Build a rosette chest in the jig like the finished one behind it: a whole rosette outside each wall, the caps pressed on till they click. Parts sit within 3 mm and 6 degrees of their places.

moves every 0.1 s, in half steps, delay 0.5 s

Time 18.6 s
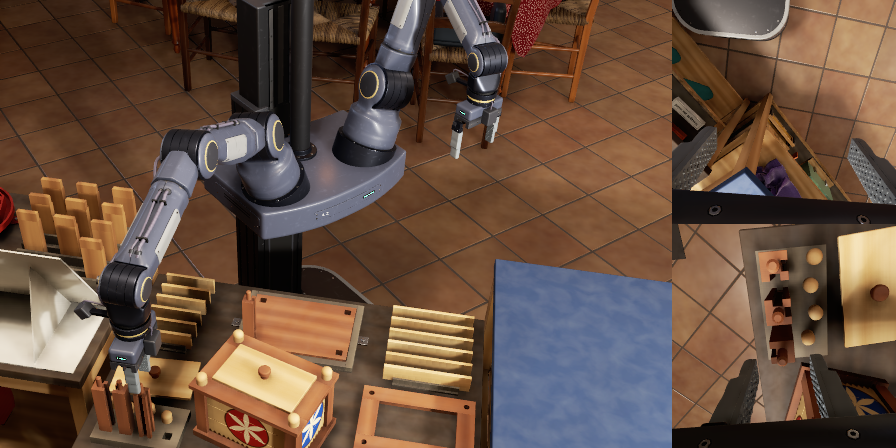C538 R424793501500600500516500599043e441718576 L594768666500600500577500564110e566674731

hold
R500496503
hold
R502496504
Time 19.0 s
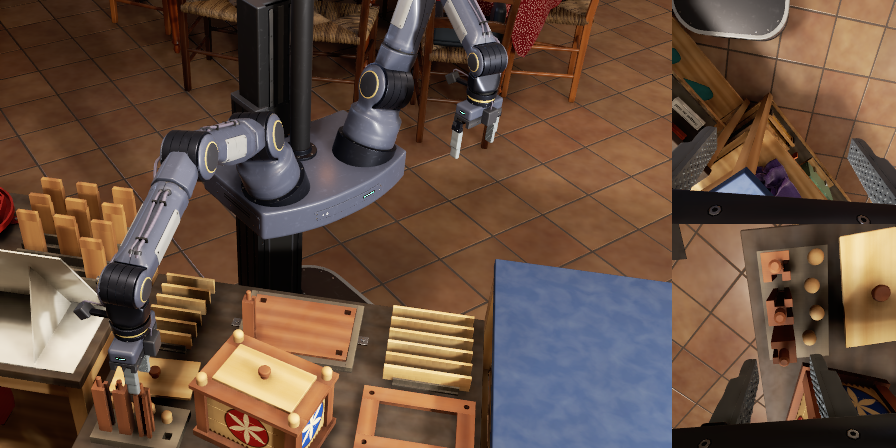C538 R424793501500600500516500599043e442719576 L594768666500600500577500564110e566674731

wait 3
R499512502
R499528502
R499544502
R500550503
R500546503
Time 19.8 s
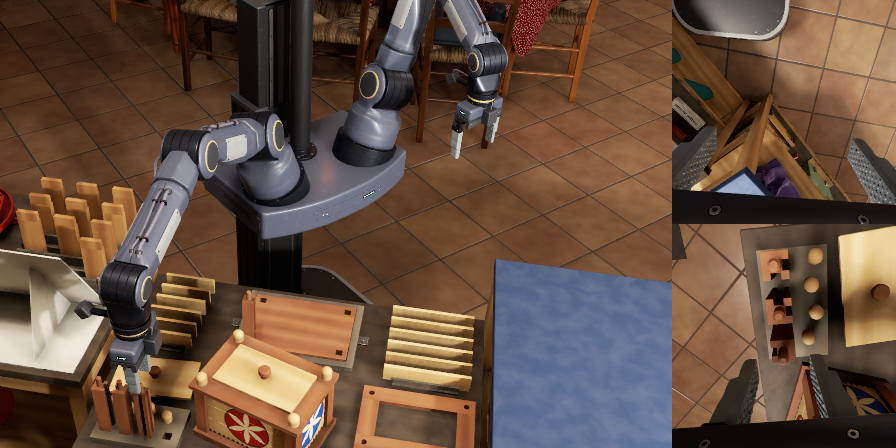C538 R425793501500600500516500599043e442718576 L594768666500600500577500564110e566674731

R500536503
R499522502
R499510502
R500502503
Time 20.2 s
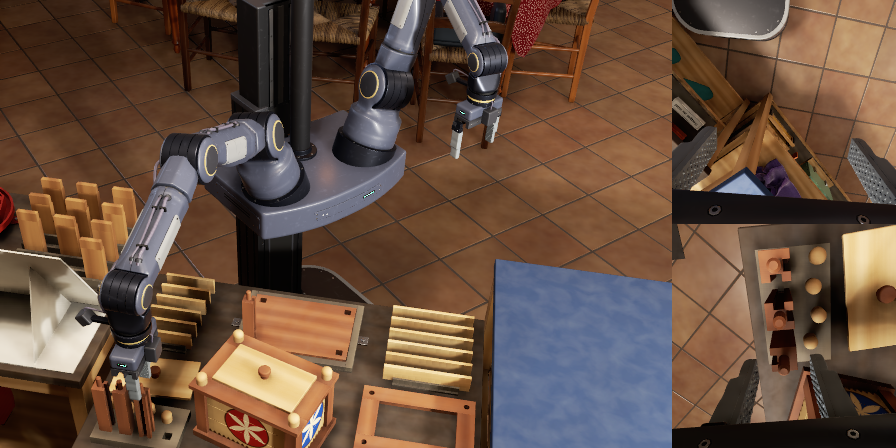C538 R424800501500600500516500599043e441722575 L594768666500600500577500564110e566674731

hold
R500496503500500500460
R499496502500500500460
R500498503500500500460
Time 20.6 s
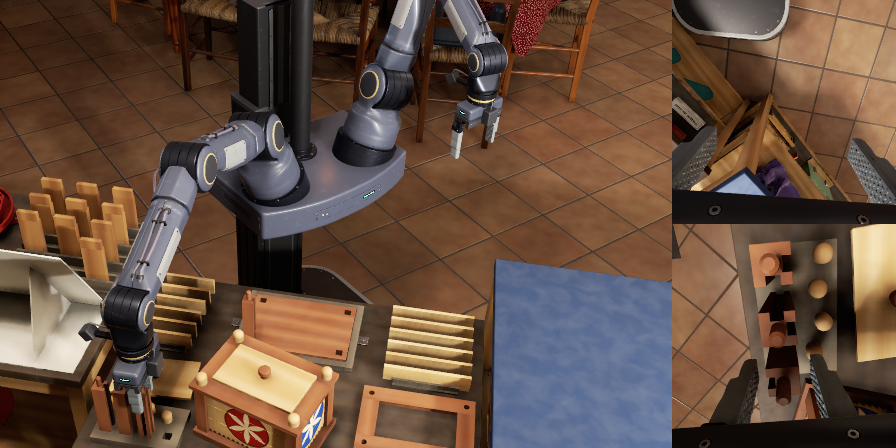C538 R424807501500600500516500599043e441724574 L594768666500600500577500564110e566674731

R500498503
R500498503499500502470
hold
R500496503500500500500
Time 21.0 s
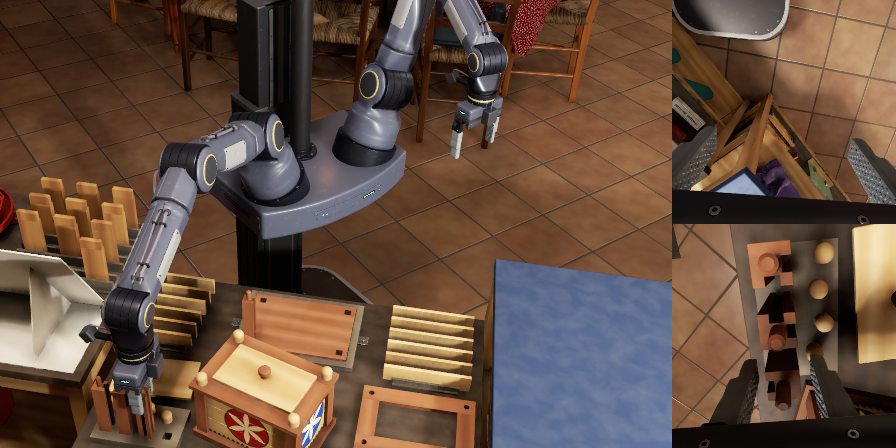C538 R424807501500600500516500599043e441724574 L594768666500600500577500564110e566674731

hold
hold
hold
R500482503
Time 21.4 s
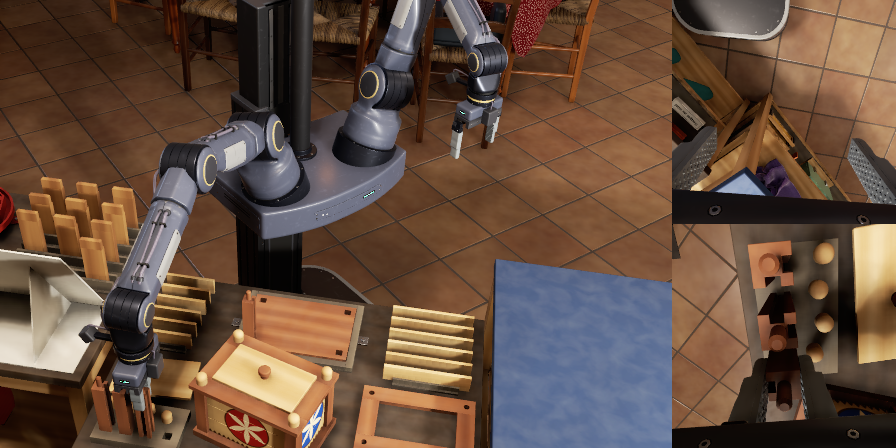C538 R424808501500600500516500599024e441724574 L594768666500600500577500564110e566674731

R500464503
R500442503
R501432508500502500500
R505442539500510500500
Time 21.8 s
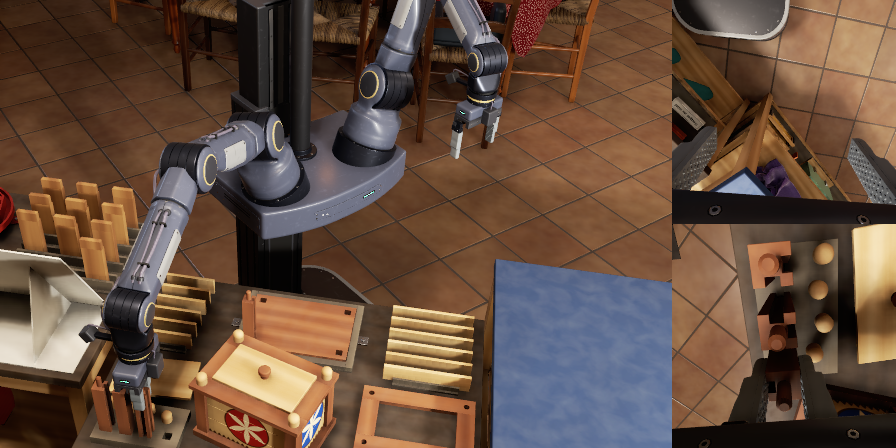C538 R424808501500600500516500599024e441724574 L594768666500600500577500564110e566674731

R509458576500518500500
R511470600500524500500
R515480614500530500500
R525490621501534498500
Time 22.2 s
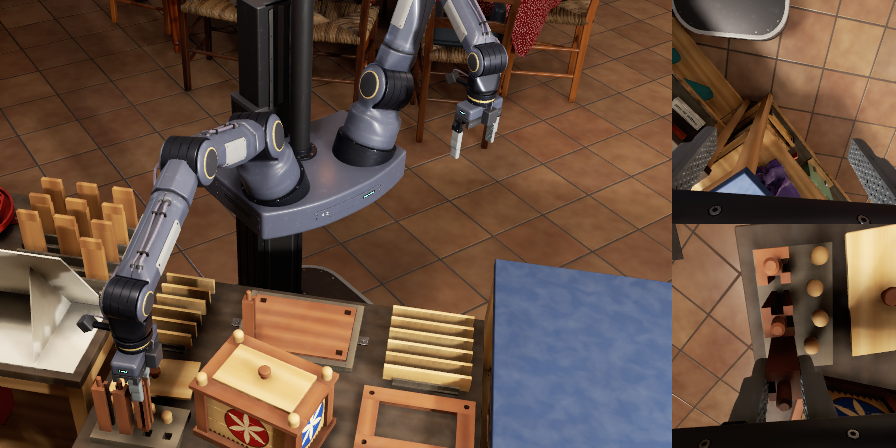C538 R424798501500600500516500599024e441719576 L594768666500600500577500564110e566674731

R532496621501534498500
R538500621503536500500
R546504620503538500500
R555506614503538500500
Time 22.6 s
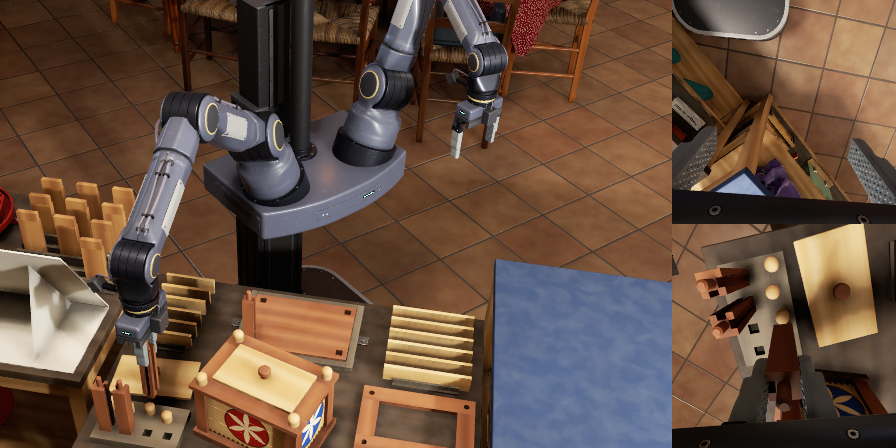C538 R427791520499600499533501594024e442698590 L594768667500600500577500564110e566674731

R561504606501538498500
R570504603500540500500
R576504595500542500500
R586506588503542500500
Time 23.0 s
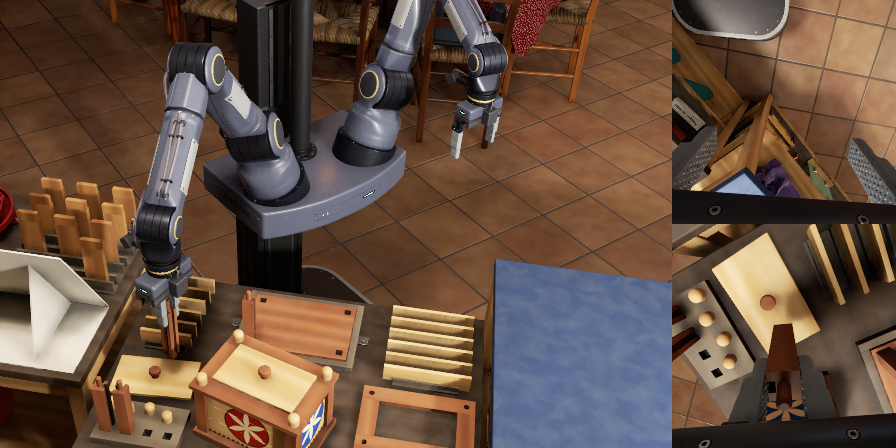C538 R434791545500600499557501582024e444684606 L594768666500600500577500564110e566674731

R595504577503542500500
R601504566501542498500
R607504558501542498500
R610506551501540498500
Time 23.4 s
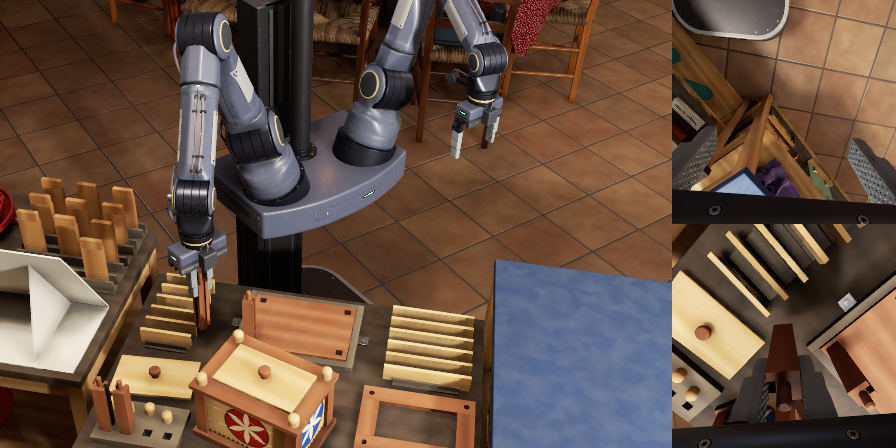C538 R449792566499600499578501563024e445677620 L594768667500600500577500564110e566674731

R613506540500540500500
R618504531500538500500
R621506524501538498500
R620508515500536497500
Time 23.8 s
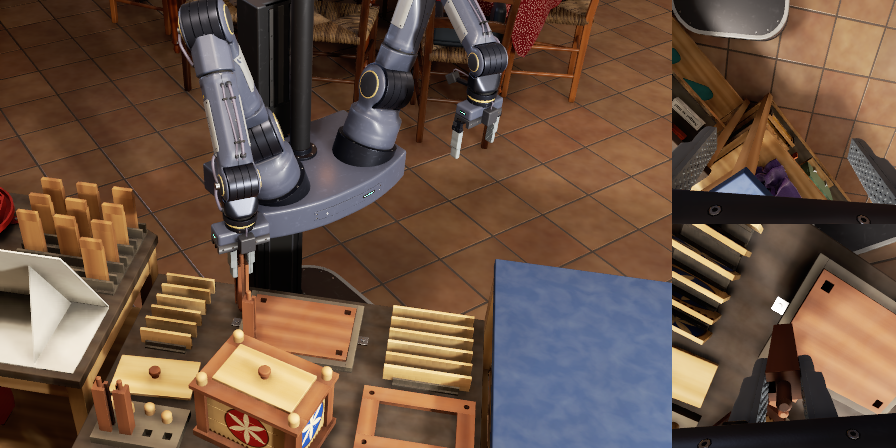C538 R470793580499600500593501537024e446675624 L594768667500600500577500564110e566674731

R622510509500536497500
R615512506498532499500e578520452
R596518501500526500500e572522460
R567522499501518498500
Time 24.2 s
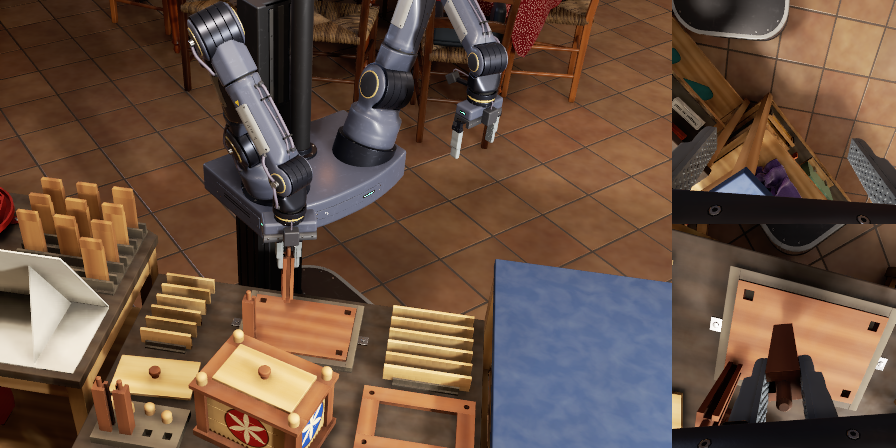C538 R494795587499600500599501511024e454676616 L594768667500600500577500564110e566674731

R534522499
R508518499
hold
R497502500
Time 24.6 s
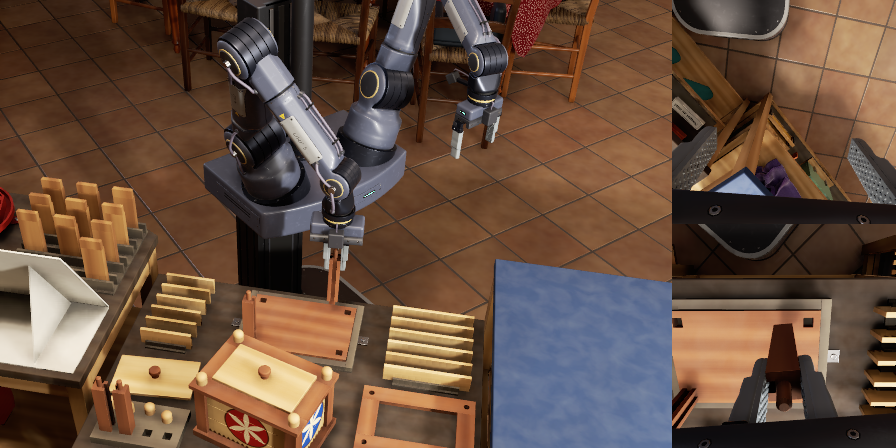C538 R518798588499600500599501489024e470680607 L594768667500600500577500564110e566674731

hold
hold
hold
hold
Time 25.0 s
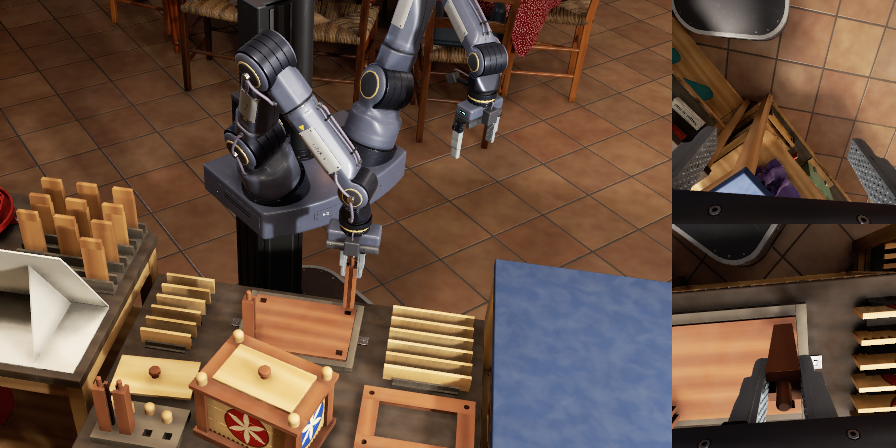C538 R523802588500600501599500485024e476682604 L594768667500600500577500564110e566674731

R497500500
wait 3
R499500502497502500500
R499502502
R499504502
R499504502
R497504500498500499500
R499506502
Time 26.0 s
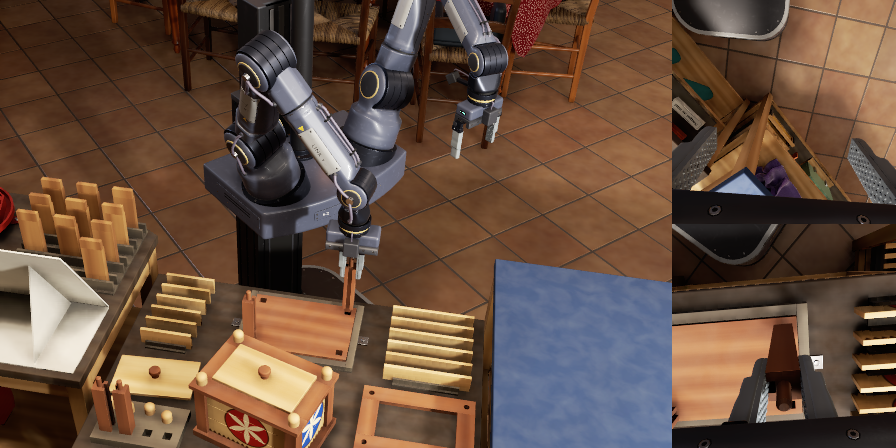C538 R522802588500600500599500485024e476682604 L594768667500600500577500564110e566674731

R499510502
R499510502
R499510502
R499510502
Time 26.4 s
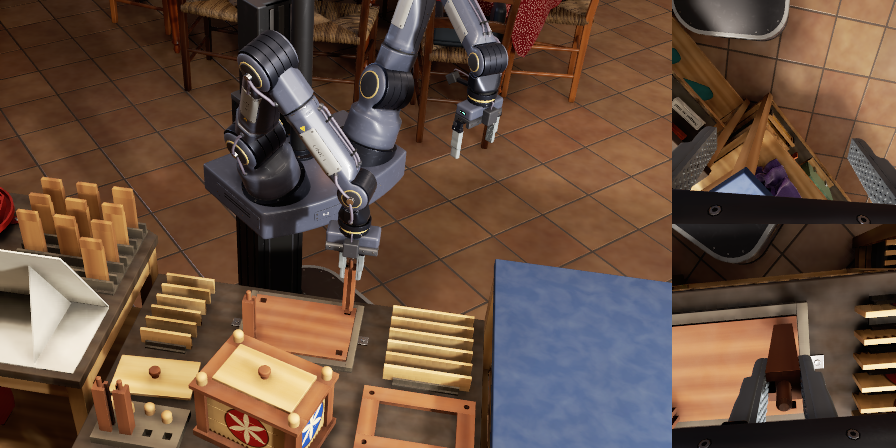C538 R522803588500600499599500484024e477683604 L594768667500600500577500564110e566674731

R499508502
hold
hold
hold
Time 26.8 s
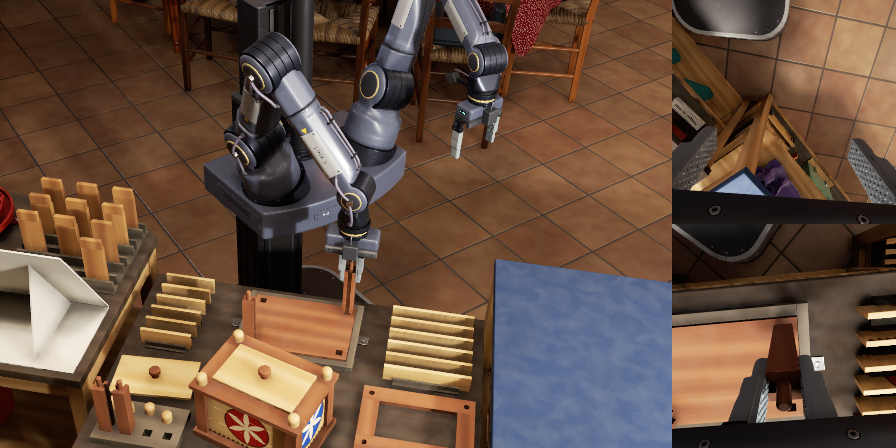C538 R522805588500600499599500484024e478683603 L594768667500600500577500564110e566674731

R499500502500500500519
hold
hold
hold
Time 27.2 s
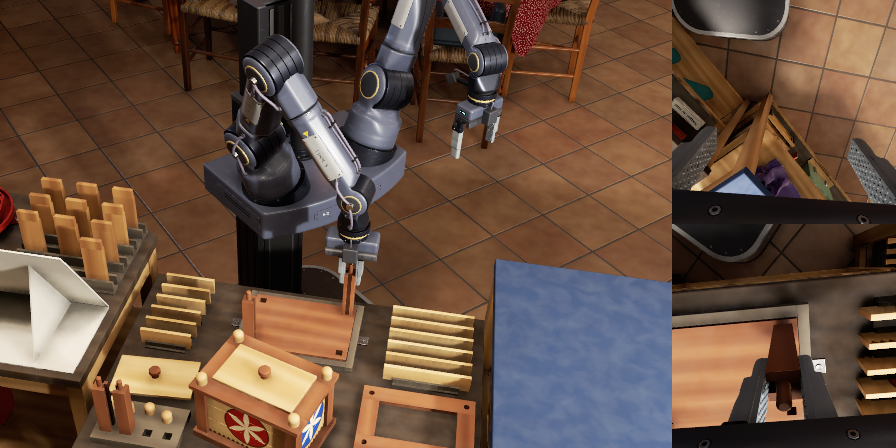C538 R522807588500600499599500484024e479684603 L594768667500600500577500564110e566674731

hold
hold
hold
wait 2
R498482499
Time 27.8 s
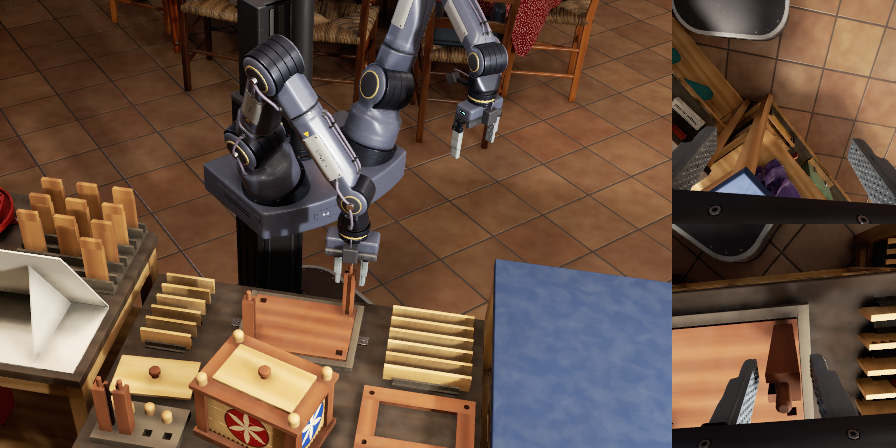C538 R522807588500600499599500484043e479684603 L594768667500600500577500564110e566674731

R498464499
R499442502
R494428498500498500500
R467430477500486500500
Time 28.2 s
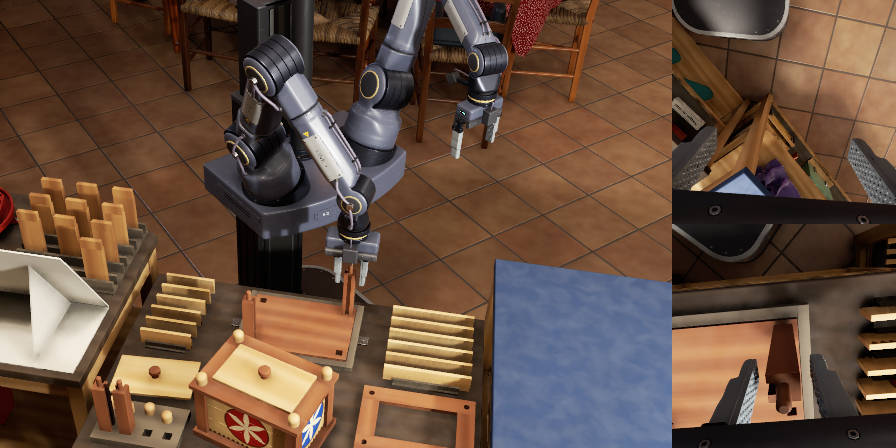C538 R522807588500600499599500484043e479684602 L594768667500600500577500564110e566674731

R436444452500474500500
R415464433502466501500
R405478426502462501500
R405490426500460500500
